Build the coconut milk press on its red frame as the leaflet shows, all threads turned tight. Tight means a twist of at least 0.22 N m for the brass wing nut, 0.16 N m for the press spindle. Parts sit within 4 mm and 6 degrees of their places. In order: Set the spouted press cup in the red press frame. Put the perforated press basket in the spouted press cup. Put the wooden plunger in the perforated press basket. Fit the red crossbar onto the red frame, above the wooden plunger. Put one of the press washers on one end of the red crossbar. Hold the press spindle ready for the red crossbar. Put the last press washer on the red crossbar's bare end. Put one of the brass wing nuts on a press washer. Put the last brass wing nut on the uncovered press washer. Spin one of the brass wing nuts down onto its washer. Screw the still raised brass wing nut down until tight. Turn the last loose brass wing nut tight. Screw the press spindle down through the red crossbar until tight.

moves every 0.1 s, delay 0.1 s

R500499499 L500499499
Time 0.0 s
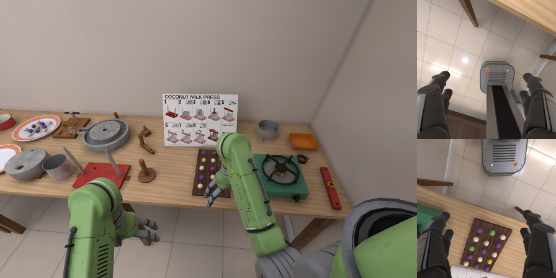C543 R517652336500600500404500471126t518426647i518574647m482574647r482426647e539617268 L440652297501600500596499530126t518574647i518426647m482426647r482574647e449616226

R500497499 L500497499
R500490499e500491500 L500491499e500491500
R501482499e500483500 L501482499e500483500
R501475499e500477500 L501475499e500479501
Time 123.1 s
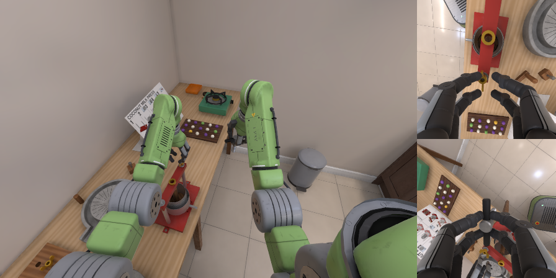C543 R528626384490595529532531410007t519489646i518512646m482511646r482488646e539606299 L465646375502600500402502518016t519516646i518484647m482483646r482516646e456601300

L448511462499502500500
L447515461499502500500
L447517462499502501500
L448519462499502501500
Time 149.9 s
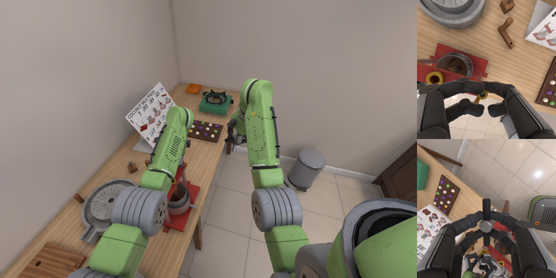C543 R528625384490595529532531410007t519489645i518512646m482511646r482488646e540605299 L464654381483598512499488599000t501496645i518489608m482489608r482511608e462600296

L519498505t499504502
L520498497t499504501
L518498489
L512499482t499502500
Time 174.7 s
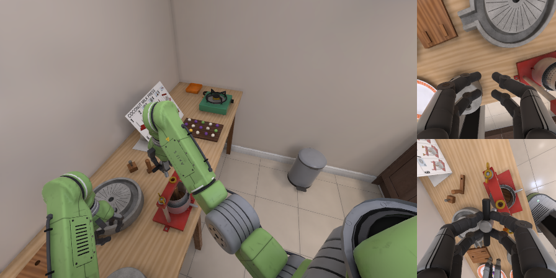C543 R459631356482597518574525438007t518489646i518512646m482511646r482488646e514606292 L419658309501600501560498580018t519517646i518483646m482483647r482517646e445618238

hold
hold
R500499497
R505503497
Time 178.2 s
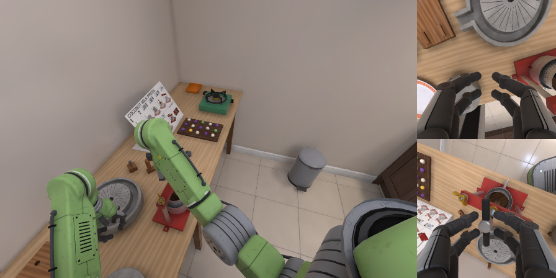C543 R463640355498596526508526404026t518479646i518521646m482521646r482479646e512613289 L419658308501600501561499579018t519517646i518483646m482483647r482517646e445617239

R501481495500502501500
R503478499497511502500
R505479506492522504500
R506483514489533506500
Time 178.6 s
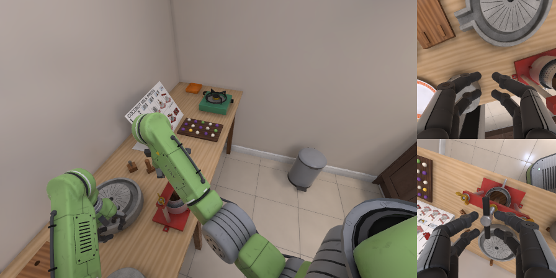C543 R463634355499597525501525403027t518479646i518521646m482521646r482479646e511609290 L419658308501600501561499579018t519517646i518483646m482483647r482517646e445617239

R507490519487540506500
R509495521486540504500
R509497520488536502500
R506498511493522501500
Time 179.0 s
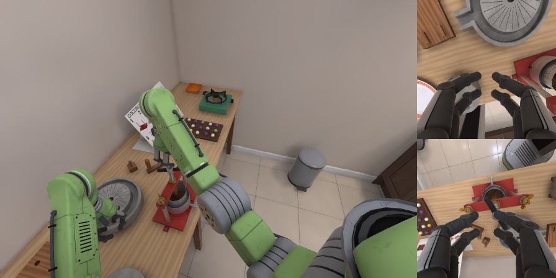C543 R466629362500600506448505415027t518479646i518521646m482521646r482479646e509598302 L419658308501600501561499579018t519517646i518483646m482483647r482517646e445617239

R503498502
hold
hold
hold
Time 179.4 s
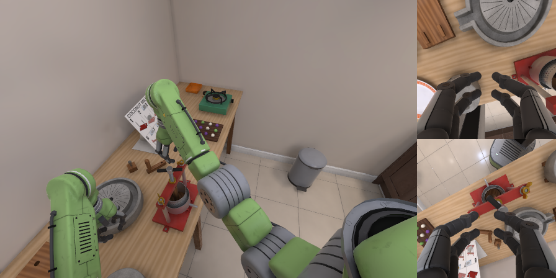C543 R467629364500600500432500426027t518479646i518521646m482521646r482479646e509594305 L419658308501600501561499579018t519517646i518483646m482483647r482517646e445617238

hold
R501501500
hold
hold
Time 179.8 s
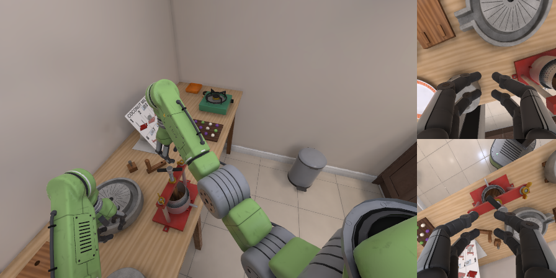C543 R467629365500600500433500426027t518479646i518521646m482521646r482479646e509594306 L419658308501600501561499579018t519517646i518483646m482483647r482517646e445617239

hold
Rt500500501
Rt500510502i500497502m500497502r500502502
Rt500529500i500495506m500494506r500505505
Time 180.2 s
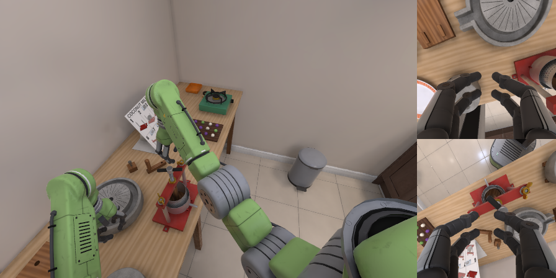C543 R467629365500600500433500426027t518479646i518521646m482521646r482479646e509594306 L419658308501600501561499579018t519517646i518483646m482483647r482517646e445617239

Rt500547492i500491508m500496509r500509508
Rt500551483i500494507m500495507r500511506
Rt500534485i500492503m500491503r500509503
Rt500524485i500488500m500493500
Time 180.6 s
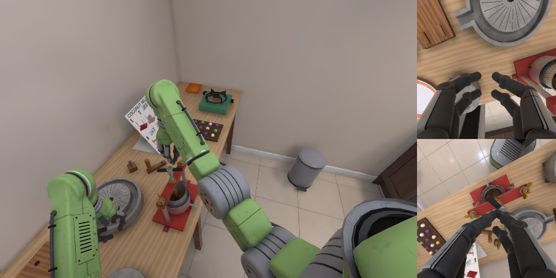C543 R467629365500600500433500426000t518516646i518525656m482519655r482484655e509594305 L419658308501600501561499579018t519517646i518483646m482483647r482517646e445617239

Rt500511492m500493499r500504500
R501500499t498505495i500481496m500494497r500504497
Rt492497498i500470483m500493485r500506485
Rt486487500i500478466m500497467r500502466
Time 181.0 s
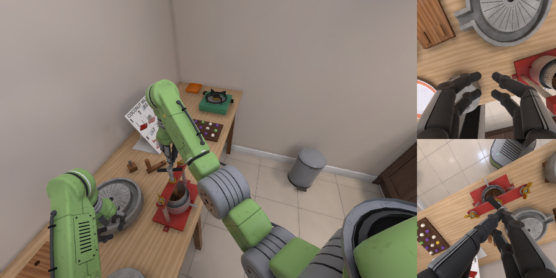C543 R467629365500600500433500426000t518521645i518530657m482510655r482491655e509595306 L419658308501600501561499579018t519517646i518483646m482483647r482517646e445617239

Rt486481502i500483457m500501458r500496461
Rt490482502i500491461m500504466r500495467
Rt496491500i500502479m500505482
Rt497496499i500505493r500498496
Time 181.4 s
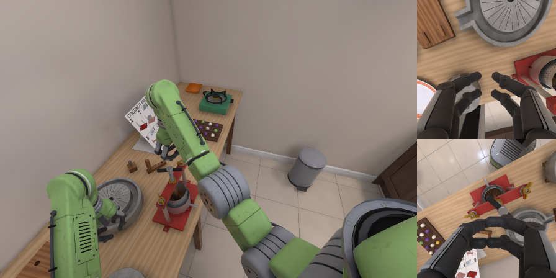C543 R467629365500600500433500426000t503502646i518508617m482508615r482492616e509595306 L419658308501600501561499579018t519517646i518483646m482483647r482517646e445617239

Ri500502497m500502498r500498497
R501501499t499501500r500499498
R501510499t500501500
R501520499t500500501i500499500e501512497
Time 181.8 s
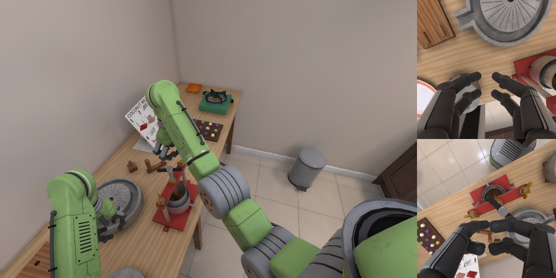C543 R467630365500600500433500426000t500499646i518512609m482511609r482489609e509595306 L419658308501600501561499579018t519517646i518483646m482483647r482517646e445617239

R502523499t501500500i500499500
R502519498501500500500t500502500e503510496
R508511494t500501501e506506493
R513503489t500500501e510501489 Le500500501
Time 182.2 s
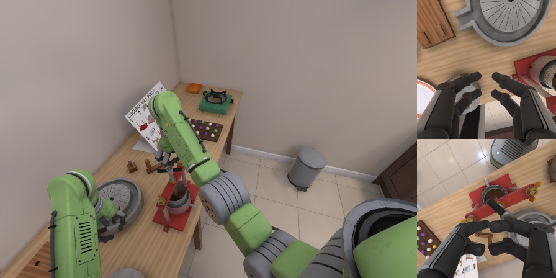C543 R467639364500600500433500426000t500500646i518512609m482511608r482489608e510601304 L419659308501600501561499579018t519517646i518483646m482483647r482517646e445617238

R515500481
R512500473
R502500467
R491500465
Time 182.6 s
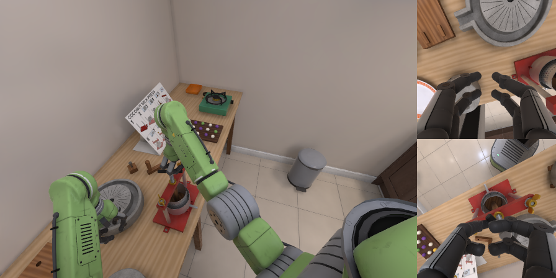C543 R472642357500600501433501426000t500499647i518511609m482511608r482489608e515604296 L419660308501600501561499579018t519517646i518483646m482483647r482517646e445619238

R477501472
R468501483t500502499
R464501498
R466500512
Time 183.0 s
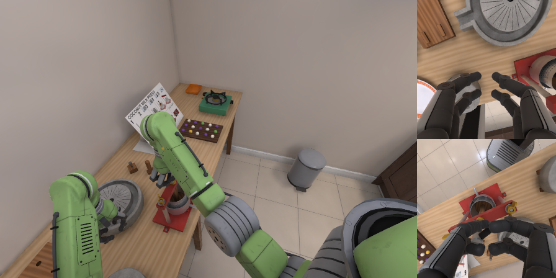C543 R463642346500600501433501426000t500499647i518511609m482511608r482489608e511606292 L419660309501600501561499579018t519517646i518483646m482483647r482517646e444619239

R475500525t500502499
R487500533
R504500536
R519500533
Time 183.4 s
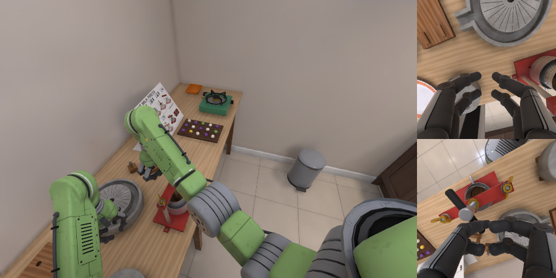C543 R453643355501600500433501426000t501502646i518511609m482511608r482489608e502602301 L419660308501600501561499579018t519517646i518483646m482483647r482517646e445619239

R531500523t499498501
R537500511
R538501495t500497501
R533501481t500497501
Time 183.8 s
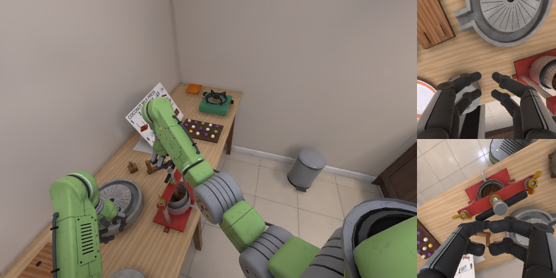C543 R463643365500600500433500426000t500502646i518511609m482511608r482489608e507602305 L419660308501600501561499579018t519517646i518483646m482483647r482517646e445619238

R522501470
R509500464
R494501464
R481501468
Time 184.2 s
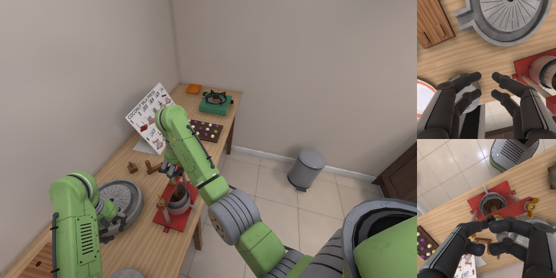C543 R472644355499600501433501426000t500499647i518511609m482511608r482489608e515607295 L419660308501600501561499579018t519517646i518483646m482483647r482517646e445619238

R470501480t501501500
R464501493t501502500
R465501508
R471501521t500503499
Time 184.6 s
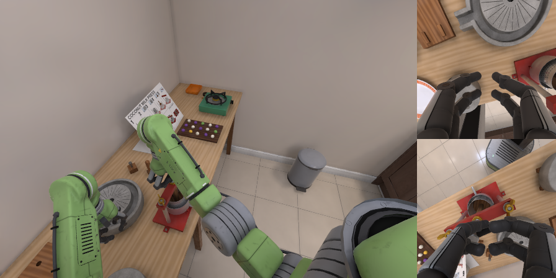C543 R461644346500600501433501426000t500498648i518511609m482511608r482489608e510608293 L419660309501600501561499579018t519517646i518483646m482483647r482517646e444619239

R484500531
R498499535
R514499533
R526500527
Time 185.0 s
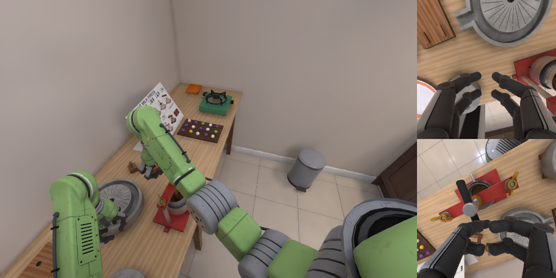C543 R453645358501600500433501426000t501502646i518511609m482511608r482489608e502604303 L419660308501600501561499579018t519517646i518483646m482483647r482517646e445619239

R535501515t499498501
R539501501t499497501
R535501485
R527500473t500497501
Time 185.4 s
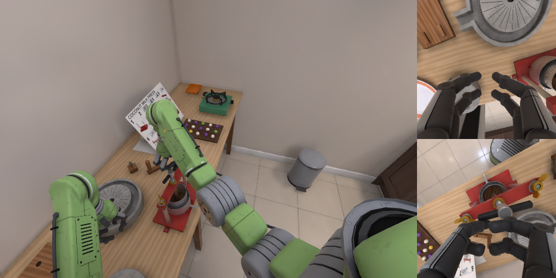C543 R466645365500600500433500426000t500502646i518511609m482511608r482489608e509605304 L419660308501600501561499579018t519517646i518483646m482483647r482517646e445619238

R513500465
R499501462
R484502467t501500500
R472501475
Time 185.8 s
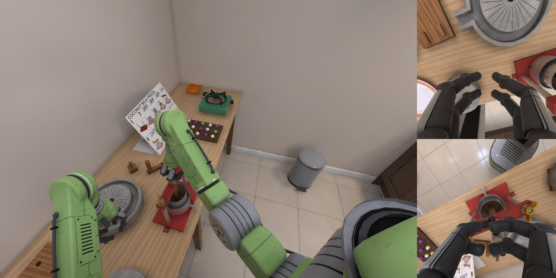C543 R472646352499600501433501426000t499498647i518511609m482511608r482489608e515610293 L419660308501600501561499579018t519517646i518483646m482483647r482517646e444619239

R465501489t501502499
R464501503
R469500517t500503499
R479500528
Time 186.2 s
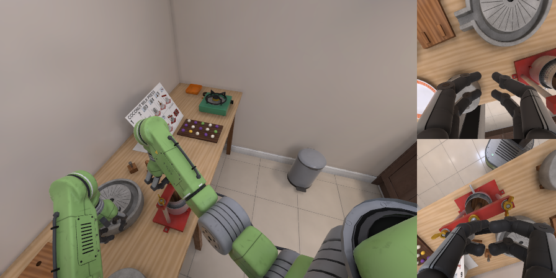C543 R458647347501600500433501426000t501498647i518511609m482511608r482489608e508610294 L419660309501600501561499579018t519517646i518483646m482483647r482517646e445619239

R494500534t500502499
R508499535
R523500529t499499500
R533500520
